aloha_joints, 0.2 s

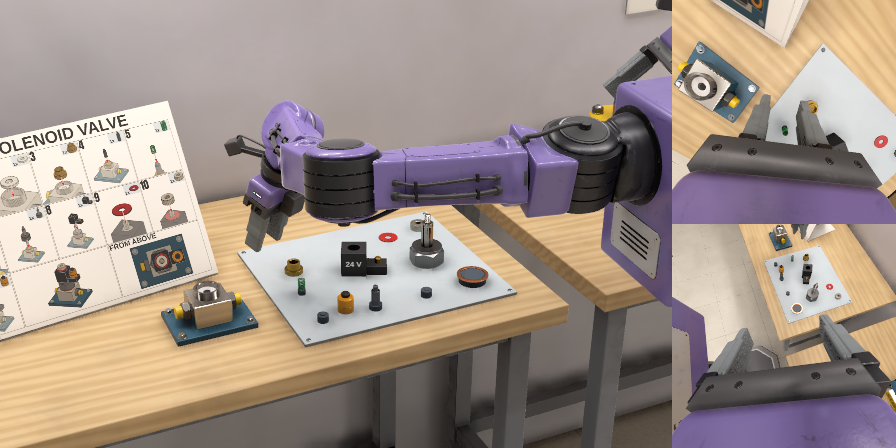R joints 133 51 77 144 97 42 -1, 304 28 1173, 19 72 -67, 98 -13 14, 94. L joints 101 84 68 95 54 77 27, 511 539 941, 27 18 -95, 55 -83 -1, 38. Torso joints 792. Base. Camera -1035 912 1782, 85 -27 -46, -31 -95 -2
[1.758, 1.471, 1.178, 1.659, 0.937, 1.340, 0.471, 0.40, 2.316, 0.889, 1.351, 2.506, 1.691, 0.732, -0.016, 1.00, 0.792, 0.000, 0.000, 0.000]

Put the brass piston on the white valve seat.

[1.708, 1.407, 1.152, 1.761, 0.774, 1.213, 0.761, 0.40, 2.316, 0.889, 1.351, 2.506, 1.690, 0.732, -0.015, 1.00, 0.792, 0.000, 0.000, 0.000]
